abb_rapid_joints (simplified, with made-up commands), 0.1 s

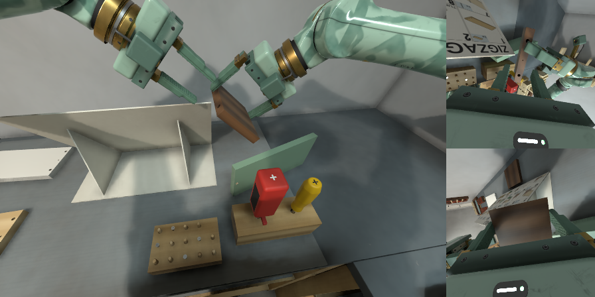R joints 125 51 -95 111 129 -57 80, 540 -92 259, 28 68 -68, -1 -71 -71, 110. L joints 129 32 -90 98 149 -68 82, 497 -15 319, 1 -71 -70, -1 -70 71, 44. Torso joints 211. Base. Head -9 45. Camera 205 -13 446, 70 -11 -71, -16 -99 0
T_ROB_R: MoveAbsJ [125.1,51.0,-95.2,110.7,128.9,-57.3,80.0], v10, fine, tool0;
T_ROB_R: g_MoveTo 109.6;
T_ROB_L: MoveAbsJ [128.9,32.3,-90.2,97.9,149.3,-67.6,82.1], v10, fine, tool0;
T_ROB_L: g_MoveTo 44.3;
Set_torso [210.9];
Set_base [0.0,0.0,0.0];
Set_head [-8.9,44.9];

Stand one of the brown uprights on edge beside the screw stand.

T_ROB_R: MoveAbsJ [125.1,51.1,-95.1,110.6,129.1,-57.4,79.9], v10, fine, tool0;
T_ROB_R: g_MoveTo 100.0;
T_ROB_L: MoveAbsJ [128.5,31.1,-90.5,97.7,148.5,-66.9,82.3], v50, fine, tool0;
Set_base [0.1,0.0,0.0];
